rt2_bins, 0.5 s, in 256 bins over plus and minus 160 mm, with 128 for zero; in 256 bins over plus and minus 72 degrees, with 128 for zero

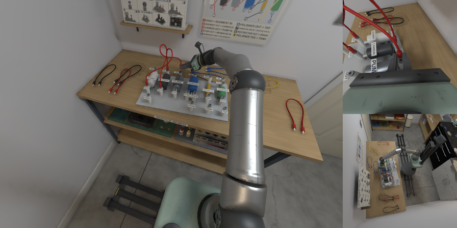R 731 344 918, 8 84 -54, 99 -10 -1, 14. Base. Camera 2 173 1423, 56 19 -80, 32 -95 0

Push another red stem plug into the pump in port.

0 127 127 119 128 128 128 255 128 128 128
